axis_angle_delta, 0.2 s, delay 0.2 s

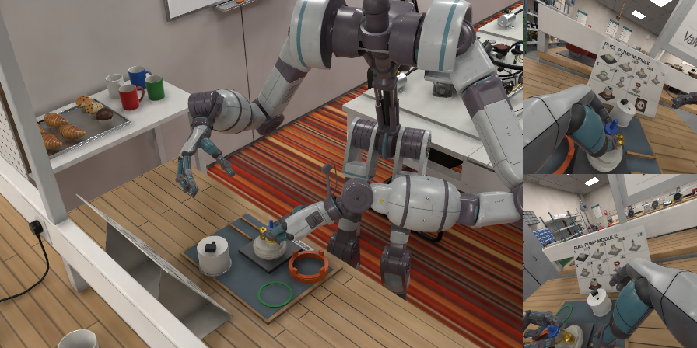R 504 -338 190, 34 68 -64, 90 -44 1, 103, tips 21 -4 153, 30 120 154, 6 119 154. L 550 -126 106, -10 -81 -58, -99 13 -1, 11, tips 22 -36 153, 23 -80 155, 9 -56 79. Camera 1674 485 1175, -72 -40 -57, -45 89 -7

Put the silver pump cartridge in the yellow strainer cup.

right position: 0.0 0.0 0.0; gripper: 10.3; thumb: 0.0 0.0 -0.1; index: 0.0 0.0 0.0; middle: 0.0 0.0 0.0
left position: 0.0 0.0 0.0; gripper: 2.0; thumb: 0.0 0.7 0.0; index: -0.1 -0.6 0.0; middle: 0.0 0.0 0.1
